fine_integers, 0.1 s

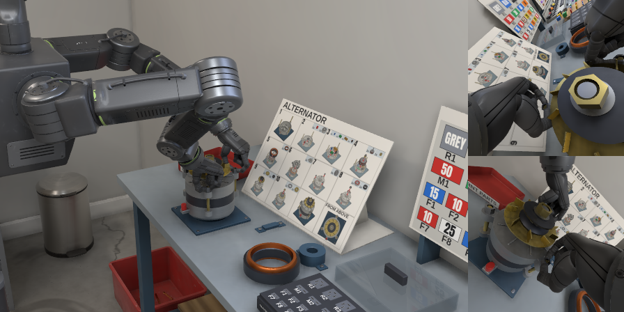R 457 -69 113, 2 4 -100, 99 12 3, 1, tips 15 31 90, 15 51 92, 5 38 53, -9 36 47, -19 36 42. L 573 1 114, -5 0 -100, -59 81 3, 2, tips 14 -29 90, 15 -50 91, 5 -38 52, -8 -35 47, -18 -35 43. Base. Camera -136 -1307 795, 44 81 -39, 88 -48 0
45697,-6943,11298,-20806,-23394,-721,140,1506,3053,9023,1489,5146,9228,536,3761,5303,-894,3601,4661,-1860,3551,4238,57338,94,11441,9633,-29374,-243,249,1391,-2934,9036,1539,-5049,9140,505,-3837,5248,-801,-3516,4691,-1840,-3528,4298,0,0,0

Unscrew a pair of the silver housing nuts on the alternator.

45870,-6914,11224,-20590,-23561,-714,0,1506,3853,8623,1689,4046,8728,536,3763,5294,-912,3621,4634,-1829,3549,4236,57440,163,11361,9872,-29292,-287,0,1591,-3834,8636,1739,-4149,8740,508,-3840,5240,-801,-3616,4691,-1817,-3535,4308,-17,17,-1
